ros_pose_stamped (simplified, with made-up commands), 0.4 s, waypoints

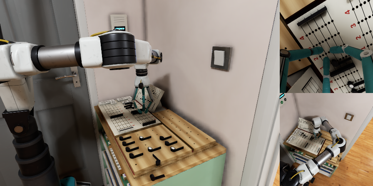R 582 -73 846, 0 0 -100, -56 83 0, 17, tips 0 -15 199, 13 8 199, -13 8 199. Base. Camera 280 -841 1249, 33 88 -34, 93 -37 -5
pose: {position: {x: 0.5816, y: -0.0729, z: 0.8464}, orientation: {x: -0.294, y: 0.956, z: 0.000, w: 0.000}}
gripper: {position: 0.0169}
thumb: {thumb_x: 0.0000, thumb_y: -0.0146, thumb_z: 0.1994}
index: {index_x: 0.0128, index_y: 0.0075, index_z: 0.1992}
middle: {middle_x: -0.0131, middle_y: 0.0075, middle_z: 0.1992}
base: {forward: 0.0000, left: 0.0000, turn_left: 0.000}

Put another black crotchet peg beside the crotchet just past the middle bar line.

pose: {position: {x: 0.5850, y: -0.1618, z: 0.8461}, orientation: {x: -0.718, y: 0.696, z: 0.001, w: 0.001}}
gripper: {position: 0.0168}
thumb: {thumb_x: 0.0000, thumb_y: -0.0140, thumb_z: 0.1995}
index: {index_x: 0.0123, index_y: 0.0074, index_z: 0.1995}
middle: {middle_x: -0.0126, middle_y: 0.0070, middle_z: 0.1995}
